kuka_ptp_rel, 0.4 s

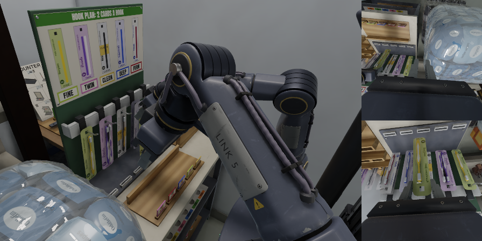R joints -76 44 -71 83 15 45 10, 568 -33 298, 63 -1 -77, 0 100 -2, 45. L joints -50 -17 -13 90 -34 96 26, 328 251 414, 40 0 -92, 0 100 0, 17. Torso joints 387. Base. Camera 124 518 721, 39 -75 -54, -86 -50 8

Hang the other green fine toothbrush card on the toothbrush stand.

R: PTP_REL {A1 -0.07, A2 10.21, A3 2.79, A4 -11.76, A5 2.71, A6 6.81, A7 9.51}
R: GRIP(38.3)
L: PTP_REL {A1 0.00, A2 0.03, A3 0.00, A4 -0.09, A5 0.01, A6 0.06, A7 -0.03}
